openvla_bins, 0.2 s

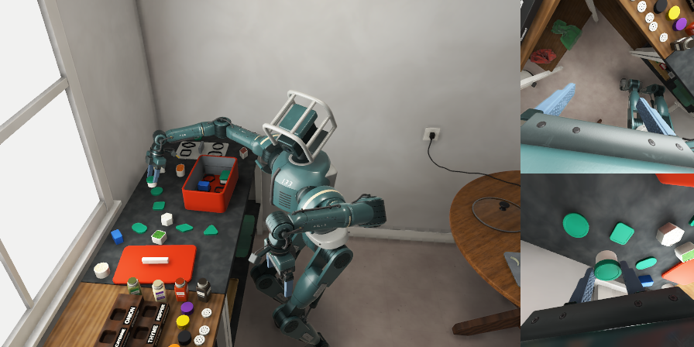R -524 20 2066, -26 90 36, 65 44 -62, 46. L 56 308 1258, 2 81 58, -39 -53 75, 110. Base. Camera 1351, -2 -81 -58

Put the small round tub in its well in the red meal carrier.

169 119 116 128 101 108 84 128 128 128 128 128 128 255 128 128 128
